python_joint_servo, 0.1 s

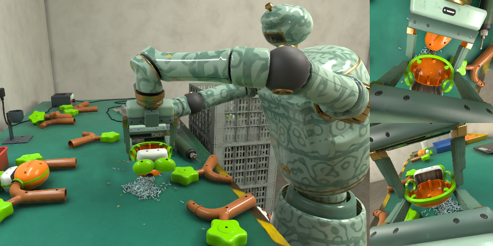R joints 95 5 -70 57 -67 54 -80, 676 154 88, 1 96 -29, 100 -2 -1, 92. L joints 134 28 -111 69 151 -96 155, 676 162 113, 0 -22 -98, -100 1 0, 103. Torso joints 99. Camera 749 873 363, -22 -94 -26, -97 22 0
right.servo_j([1.660, 0.086, -1.230, 0.993, -1.174, 0.936, -1.390])
right.gripper.move(0.092)
left.servo_j([2.341, 0.480, -1.930, 1.203, 2.628, -1.673, 2.704])
left.gripper.move(0.103)
torso.move(0.099)

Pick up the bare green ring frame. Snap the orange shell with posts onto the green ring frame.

right.servo_j([1.660, 0.086, -1.213, 1.003, -1.162, 0.930, -1.391])
right.gripper.move(0.082)
left.servo_j([2.318, 0.483, -1.934, 1.221, 2.598, -1.639, 2.697])
left.gripper.move(0.093)
